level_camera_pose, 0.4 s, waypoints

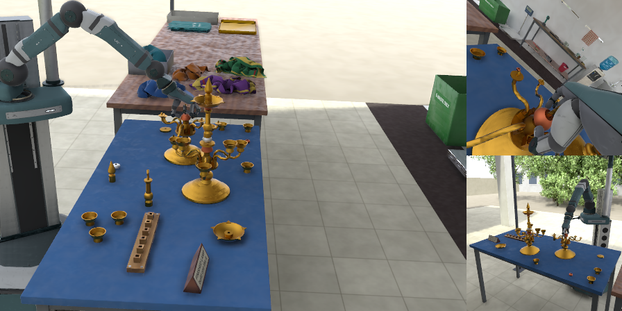R -159 763 1969, 3 100 3, 100 -3 -2, 27, tips 16 18 107, 16 75 109, 7 46 63. Base. Camera 931, 2 42 91, 100 -4 0
R460691742503600503600497498027t500500500i500500500m500500500 B500500500

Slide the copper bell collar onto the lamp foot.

R460678742502600501600498498027i500501500m501500500 B500500501
